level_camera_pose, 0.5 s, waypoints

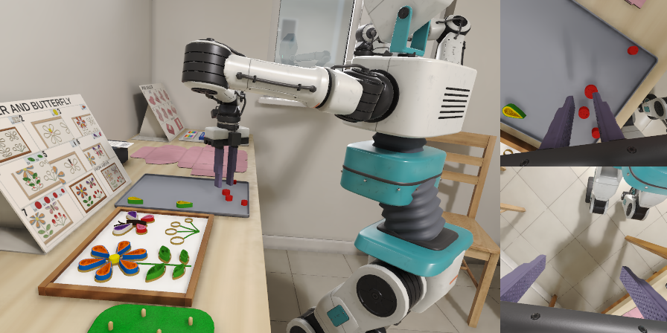R 386 96 1170, 0 100 0, -76 0 -66, 128. L -50 322 905, 0 100 -1, 76 0 65, 32. Base. Camera 370, 3 28 96, 100 -9 0
R596524543500600500424500434128 L487580476500600499576500565032 B500500500

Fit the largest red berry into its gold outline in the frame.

R596524542 L489584480500600500576500565032
